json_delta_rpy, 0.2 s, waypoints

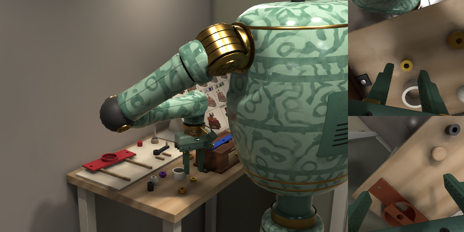R 446 -332 111, 1 -1 -100, 14 99 0, 106. L 285 153 43, -1 0 -100, 14 99 0, 36. Base. Camera -888 939 697, 81 -49 -32, -52 -85 0

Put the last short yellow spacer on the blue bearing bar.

{"right": {"position": {"x": 0.3, "y": 0.2, "z": -0.7}, "rotation": {"roll": 0.2, "pitch": 0.1, "yaw": 0.4}}, "left": {"position": {"x": -0.9, "y": 1.1, "z": -16.0}, "rotation": {"roll": -0.1, "pitch": 0.1, "yaw": 0.0}}, "base": {"forward": 0.1, "left": 0.0, "turn_left": 0.0}}
